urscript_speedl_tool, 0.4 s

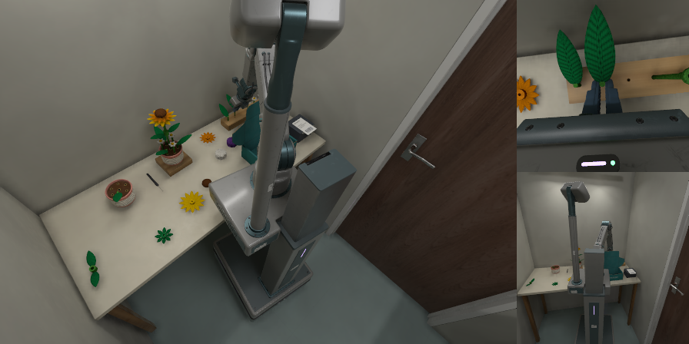R -52 918 1123, -28 91 31, 74 0 67, 7. Base. Camera 1019, 6 79 61, 100 -8 0

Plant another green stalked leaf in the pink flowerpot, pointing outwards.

speedl(in_tool([0.001, 0.000, -0.004, 0.00, 0.00, 0.00]), a=5)
rq_move(242)
set_base([0.000, 0.000, 0.000])
